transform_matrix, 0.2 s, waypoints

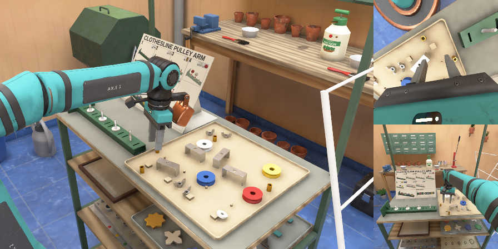R 462 95 85, -12 2 -99, 19 98 0, 43. Camera -21 -685 667, 53 69 -49, 80 -61 2
matrix: -0.976 0.185 -0.117 0.462 0.185 0.983 0.017 0.095 0.119 -0.005 -0.993 0.085; gripper: 0.043

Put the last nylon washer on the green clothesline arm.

matrix: -0.956 0.253 -0.148 0.467 0.255 0.967 0.006 0.029 0.144 -0.032 -0.989 0.079
